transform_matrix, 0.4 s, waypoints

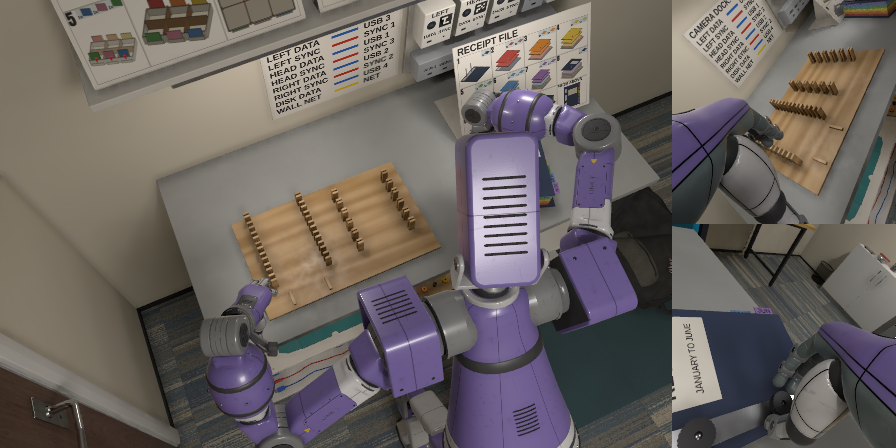R 481 -281 88, 0 0 -100, -88 -47 -1, 29, tips 15 25 124, 24 68 125, 6 69 125, -10 40 66. L 240 421 255, 0 0 -100, -86 50 0, 96, tips 15 12 123, 21 -106 124, 4 -106 125, -13 -107 122. Base. Camera -198 367 1432, 45 -12 -89, -32 -95 -4
right matrix: 0.472 -0.882 0.004 0.481 -0.882 -0.472 0.003 -0.281 0.000 -0.005 -1.000 0.088; gripper: 0.029; thumb: 0.015 0.025 0.124; index: 0.024 0.068 0.125; middle: 0.006 0.069 0.125; ring: -0.010 0.040 0.066
left matrix: -0.505 -0.863 -0.001 0.240 -0.863 0.505 -0.001 0.421 0.002 0.000 -1.000 0.255; gripper: 0.096; thumb: 0.015 0.012 0.123; index: 0.021 -0.106 0.124; middle: 0.004 -0.106 0.125; ring: -0.013 -0.107 0.122
base: 0.000 0.000 0.000

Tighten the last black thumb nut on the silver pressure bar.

right matrix: 0.467 -0.884 0.004 0.481 -0.884 -0.467 0.001 -0.281 0.001 -0.004 -1.000 0.088; gripper: 0.017; thumb: 0.015 0.029 0.124; index: 0.024 0.064 0.125; middle: 0.006 0.064 0.125; ring: -0.010 0.040 0.065
left matrix: -0.500 -0.866 0.002 0.241 -0.866 0.500 -0.003 0.420 0.002 -0.003 -1.000 0.255
base: 0.000 -0.001 0.000
